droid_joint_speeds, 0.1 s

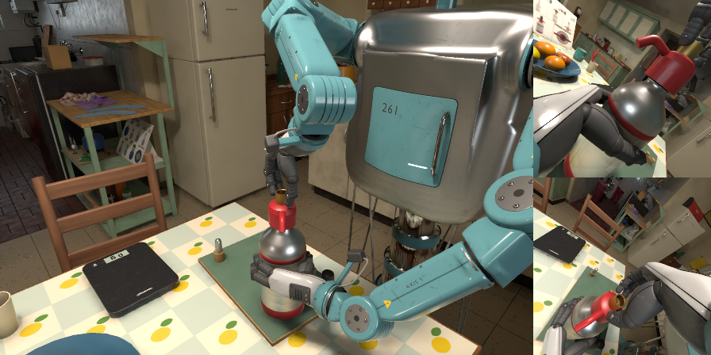R joints 113 -13 -126 68 119 -100 170, 448 -33 287, 0 0 -100, -22 -97 0, 36, tips 16 21 124, 24 72 125, 7 72 125. L joints 62 18 -113 54 29 47 119, 446 -40 133, -48 -86 -17, -87 49 0, 89, tips 15 6 124, 21 -98 125, 4 -97 126. Torso joints 366. Base. Camera 814 421 594, -53 -73 -42, -80 59 -2

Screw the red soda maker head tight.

[-0.35, 0.65, 0.86, 1.27, -1.84, -0.14, -0.88, 0.62, 0.000, 0.000, 0.000, 0.000, 0.000, 0.000, 0.000, 0.000, 0.000, -0.03, -0.04, -0.02, -0.07, 0.02, 0.04, -0.01, 0.23, 0.000, 0.000, 0.000, 0.000, 0.000, 0.000, 0.000, 0.000, 0.000, 0.013, 0.000, 0.000, 0.00]
